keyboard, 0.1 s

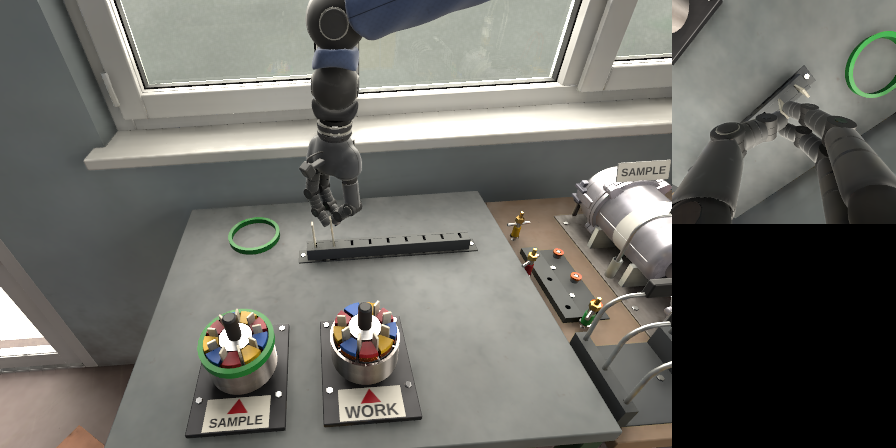R -23 489 626, -5 100 0, -75 -4 66, 0, tips 0 -6 175, 15 7 178, -15 3 175. Base. Camera 593, -2 63 77, 100 4 0

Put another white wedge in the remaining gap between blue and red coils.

> d1 r22 s3 q1
